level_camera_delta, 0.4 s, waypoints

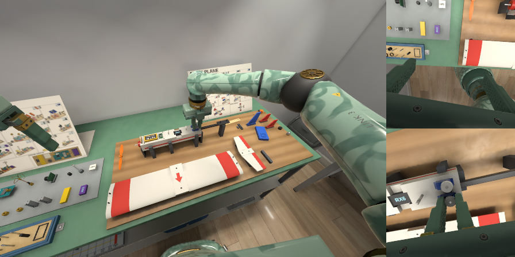R 17 422 419, 0 100 0, 95 0 31, 16. L -379 235 165, 0 100 0, 99 0 14, 110. Base. Head -8 46. Camera 564, 0 72 69, 100 0 0

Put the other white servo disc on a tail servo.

R501497500500500500484 L500500499 B500500500
